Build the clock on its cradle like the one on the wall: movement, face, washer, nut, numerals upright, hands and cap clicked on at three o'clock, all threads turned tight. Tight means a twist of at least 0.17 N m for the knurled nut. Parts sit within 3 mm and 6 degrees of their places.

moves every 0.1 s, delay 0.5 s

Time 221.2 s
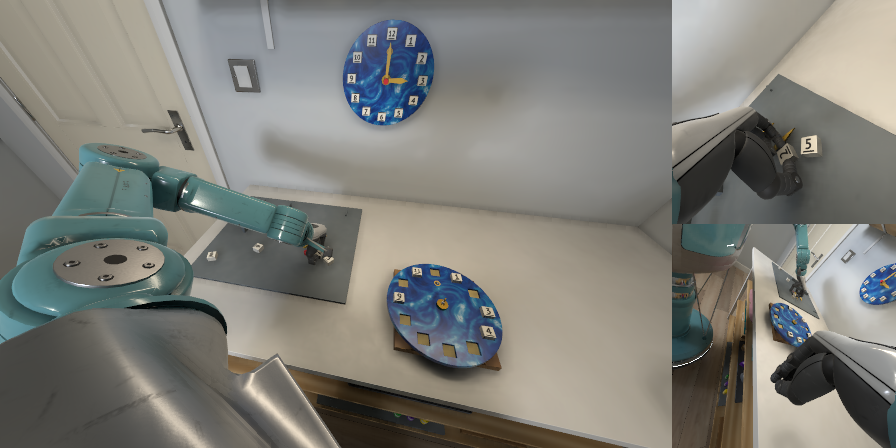C541 R618588250500600500432500573000t511543621i522548625m503551626e613548169 L486621357500600500472500404009t517472607i518439609m507457574e412544331 E547541

L548475483500521500500m500500497
L558488479500526500500t500494497m500500497e538507523
L562497478500528500500e544508523
L563499478500528500500m500500497e548508521
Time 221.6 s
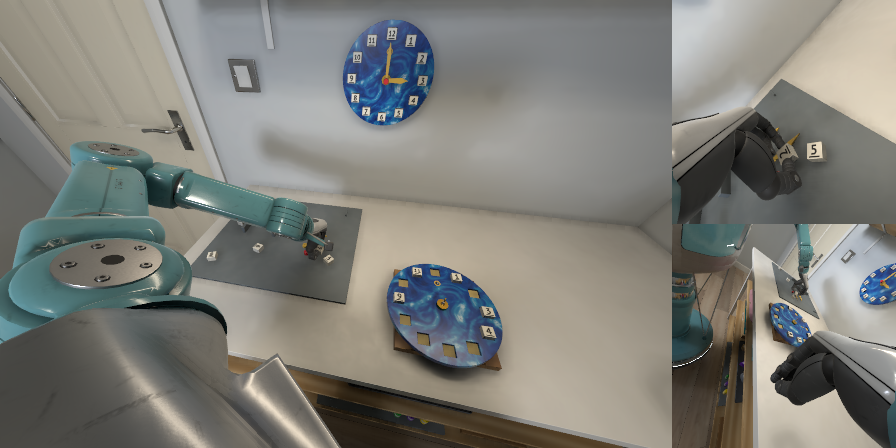C541 R618588250500600500432500573000t511543621i522548625m503551626e613548169 L489612357500600500469500405008t517471607i518438608m507457571e410542330 E547541

L563501476499528500500e550508518
L563500477500529499500
L563500477500529499500m500499498
L563500477500528499500
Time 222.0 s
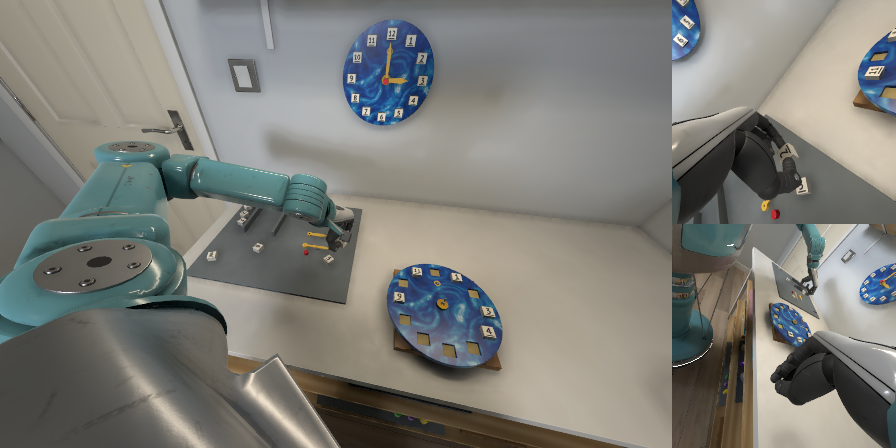C541 R618588250500600500432500573000t511543621i522548625m503551626e612548169 L509602349500600500440500420008t518470607i518438609m507457568e425545339 E547541

L563500477500528499500
L563501478500528499500m500499499e558500497
L562503478500527499500
L556511480500525499500
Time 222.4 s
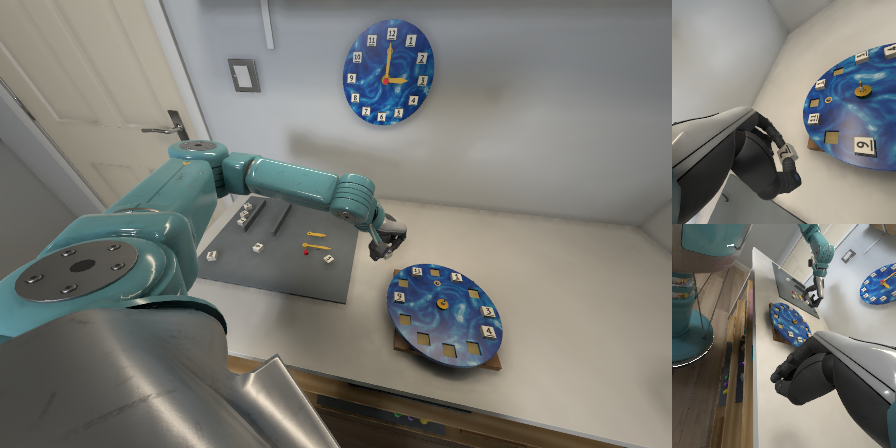C541 R618588250500600500432500573000t511543621i522548625m503551626e612548169 L537603339499600500412499452008t518470607i518438609m507457565e447548345 E547541

L547519483500521499500
L529520490500513499500
L513515496500506500500
L504508500
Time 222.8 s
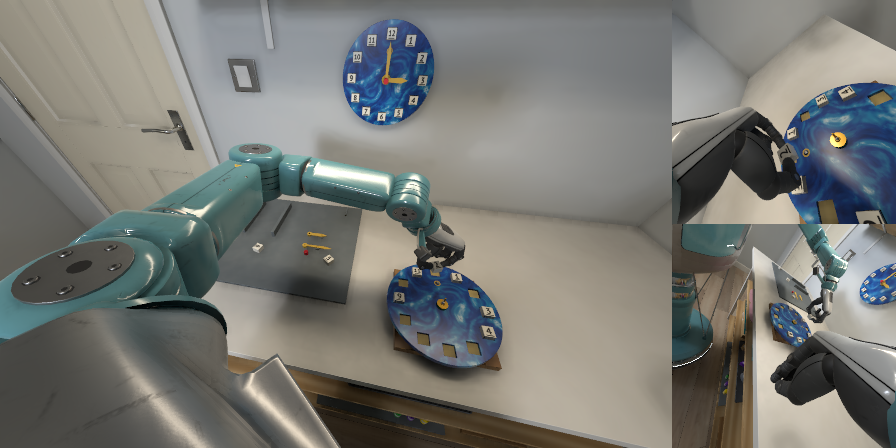C541 R618588250500600500432500573000t511543621i522548625m503551626e613548169 L564603329499600500400499492009t518470607i518438609m507455563e473549344 E547541

hold
hold
L499501500
hold
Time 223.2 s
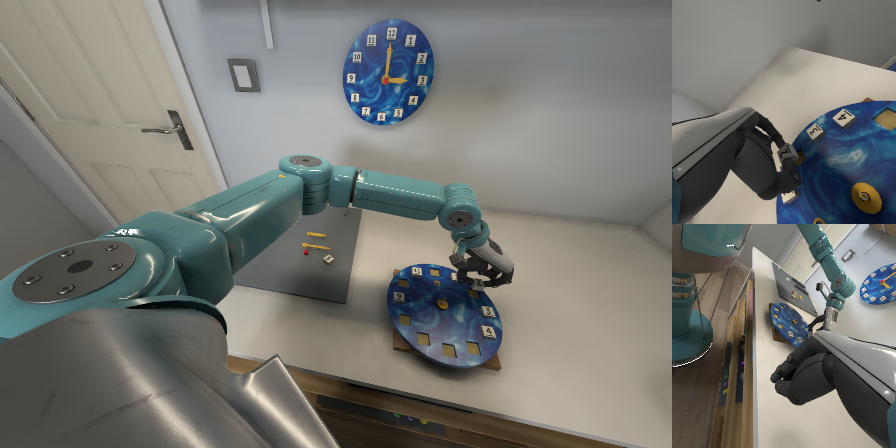C541 R618588250500600500432500573000t511543621i522548625m503551626e612548169 L581610322500600500402500518009t518470607i518438609m507455563e487554339 E547541

hold
hold
L499504500501500499500
L499507500
L499509500501499500500
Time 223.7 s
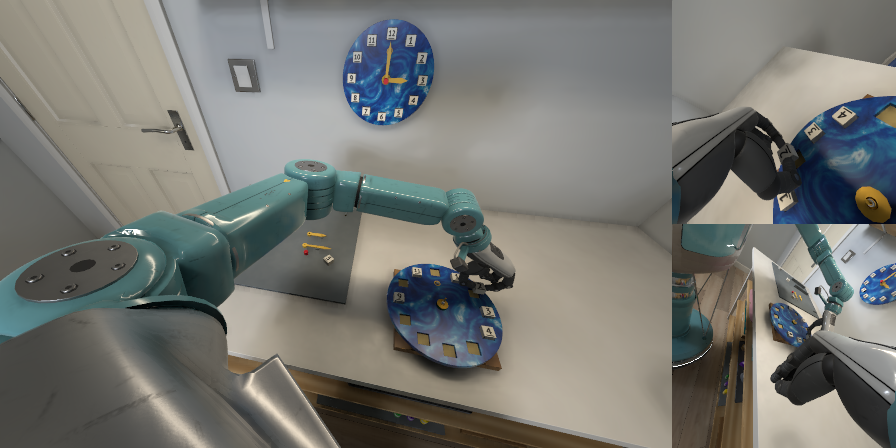C541 R618588250500600500432500573000t511543621i522548625m503551626e613548169 L581611323500600500402500518009t518470607i518438609m507455563e487554338 E547541

L500509500501499500500
L500508500
L500506500
hold
hold
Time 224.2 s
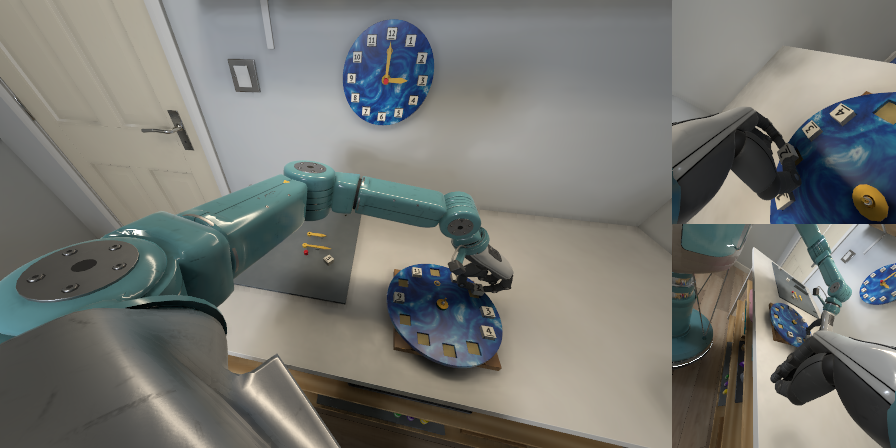C541 R618588250500600500432500573000t511543621i522548625m503551626e613548169 L581613323500600501402500518009t518470607i518438609m507455563e487555338 E547541

hold
hold
hold
Lt500497499i500505498
